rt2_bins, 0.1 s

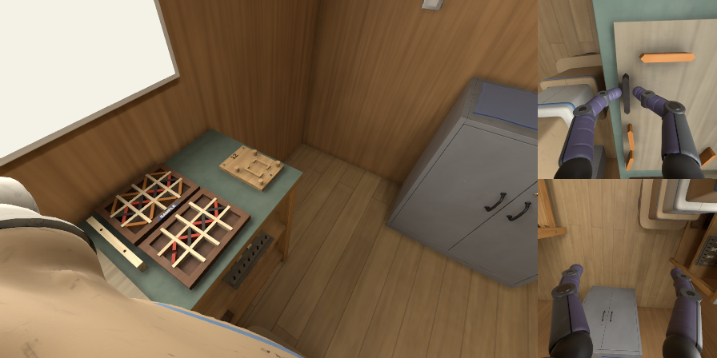R 262 -375 344, 0 0 -100, 0 100 0, 126, tips 0 -74 146, 0 74 147. L -248 354 37, 0 0 -100, 5 100 0, 16, tips 0 16 146, 0 -16 147. Base. Head 31 49. Camera 78 41 691, 56 34 -75, 52 -85 0

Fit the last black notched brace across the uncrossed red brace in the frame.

0 128 128 128 128 128 128 0 128 128 128 128 128 128 128 128 127 128 128 128 244 128 127 128 128 129 129 128 128 128 128 128
